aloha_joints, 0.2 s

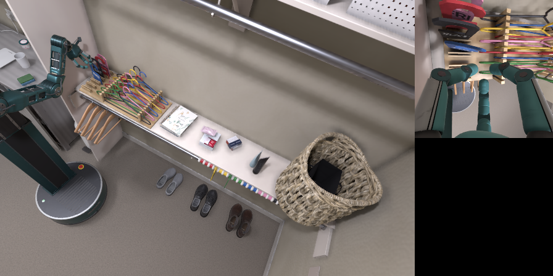R joints -103 54 91 14 -107 123, -25 575 1221, 30 36 -88, 91 -38 15, 23, tips 0 -20 152, 17 10 153, -17 10 152. Torso joints 777. Base. Camera 1165 -114 2320, -19 52 -83, 84 53 14
[-1.802, 0.950, 1.581, 0.245, -1.872, 2.148, 0.16, 0.000, -0.020, 0.152, 0.017, 0.010, 0.153, -0.017, 0.010, 0.152, 0.777, 0.000, 0.000, 0.000]

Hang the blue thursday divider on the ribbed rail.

[-1.785, 1.102, 1.348, 0.292, -1.802, 2.283, 0.16, 0.000, -0.020, 0.152, 0.017, 0.010, 0.153, -0.017, 0.010, 0.152, 0.777, 0.000, 0.000, 0.000]
